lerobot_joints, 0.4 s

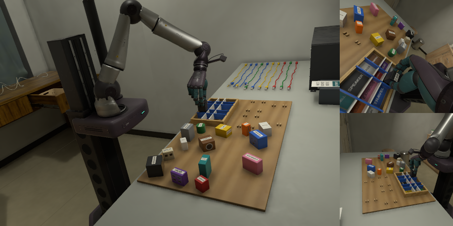R joints -58 33 -20 97 -20 76 134, 421 194 868, 0 0 -100, 5 -100 0, 27, tips 15 26 125, 21 69 126, 3 68 126, -10 40 66, -21 39 60. Torso joints 577. Base. Camera 861 -785 1300, -49 77 -40, 87 47 -17
{"j1.pos": -57.5, "j2.pos": 32.6, "j3.pos": -20.5, "j4.pos": 96.9, "j5.pos": -19.5, "j6.pos": 75.6, "j7.pos": 134.1, "grip.pos": 28, "thumb_x.pos": 14.9, "thumb_y.pos": 26.4, "thumb_z.pos": 125.3, "index_x.pos": 21.2, "index_y.pos": 68.7, "index_z.pos": 126.4, "middle_x.pos": 3.1, "middle_y.pos": 67.9, "middle_z.pos": 126.5, "ring_x.pos": -9.8, "ring_y.pos": 40.4, "ring_z.pos": 65.7, "little_x.pos": -21.5, "little_y.pos": 38.8, "little_z.pos": 59.7, "t1.pos": 576.7, "forward.pos": 0.0, "left.pos": 0.0, "turn_left.pos": 0.0}

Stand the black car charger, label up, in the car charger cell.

{"j1.pos": -57.4, "j2.pos": 33.8, "j3.pos": -20.3, "j4.pos": 97.5, "j5.pos": -19.3, "j6.pos": 74.0, "j7.pos": 134.7, "grip.pos": 12, "thumb_x.pos": 14.9, "thumb_y.pos": 35.3, "thumb_z.pos": 123.9, "index_x.pos": 21.1, "index_y.pos": 64.4, "index_z.pos": 125.5, "middle_x.pos": 3.4, "middle_y.pos": 62.2, "middle_z.pos": 124.7, "ring_x.pos": -10.0, "ring_y.pos": 40.3, "ring_z.pos": 65.7, "little_x.pos": -21.5, "little_y.pos": 38.9, "little_z.pos": 59.6, "t1.pos": 576.7, "forward.pos": 0.0, "left.pos": 0.0, "turn_left.pos": 0.0}
